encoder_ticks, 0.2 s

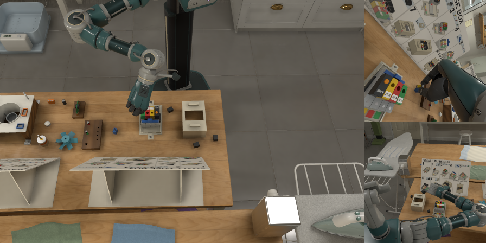R joints 46 80 -50 125 36 -93 59, 454 -408 116, -11 -38 -92, 90 -43 7, 0, tips 15 32 125, 17 51 126, 6 44 67, -10 41 60, -21 40 54. Torso joints 695. Base. Camera 1096 -512 1172, -44 21 -87, 38 92 2
2575,2958,1474,3465,2454,991,2718,0,15,32,125,17,51,126,6,44,67,-10,41,60,-21,40,54,695,0,0,2048

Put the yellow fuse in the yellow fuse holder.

2581,2904,1470,3507,2436,941,2717,0,17,40,123,17,49,125,6,44,67,-10,41,59,-21,41,54,695,0,0,2048
